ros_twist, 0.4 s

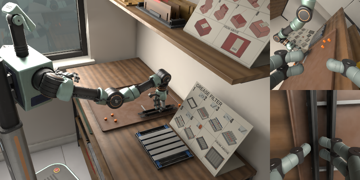R 643 -437 42, 1 3 -100, 34 94 4, 13, tips 0 -16 146, 12 14 146, -12 14 146. L 354 47 113, 5 -100 -1, -63 -2 -78, 33, tips 0 26 129, 12 -24 130, -12 -24 130. Base. Camera -358 -1225 974, 60 60 -53, 72 -69 2

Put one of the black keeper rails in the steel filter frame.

right_twist: {linear: {x: 0.000, y: 0.001, z: -0.020}, angular: {x: 0.00, y: 0.00, z: 0.00}}
right_gripper: {position: 0.013}
right_thumb: {thumb_x: 0.000, thumb_y: 0.000, thumb_z: 0.000}
right_index: {index_x: 0.000, index_y: 0.000, index_z: 0.000}
right_middle: {middle_x: 0.000, middle_y: 0.000, middle_z: 0.000}
left_twist: {linear: {x: 0.000, y: 0.000, z: 0.000}, angular: {x: 0.00, y: 0.00, z: 0.00}}
left_gripper: {position: 0.033}
left_thumb: {thumb_x: 0.000, thumb_y: 0.000, thumb_z: 0.000}
left_index: {index_x: 0.000, index_y: 0.000, index_z: 0.000}
left_middle: {middle_x: 0.000, middle_y: 0.000, middle_z: 0.000}
cmd_vel: {linear: {x: 0.000, y: 0.000}, angular: {z: 0.000}}
